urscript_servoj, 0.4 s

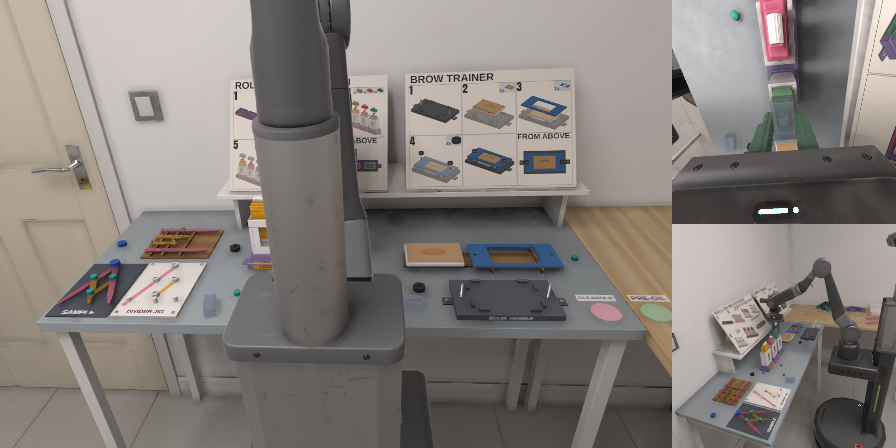R joints -13 32 83 0 65 -77, 555 45 1038, 0 0 -100, 100 0 0, 25. Torso joints 485. Base. Camera -438 -49 1504, 87 9 -48, 8 -100 -5
servoj([-0.2232, 0.5560, 1.4438, -0.0011, 1.1393, -1.3444])
rq_move(197)
set_torso([0.485])
set_base([0.000, 0.000, 0.0000])

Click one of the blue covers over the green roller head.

servoj([-0.2235, 0.5570, 1.4449, -0.0010, 1.1386, -1.3439])
rq_move(167)
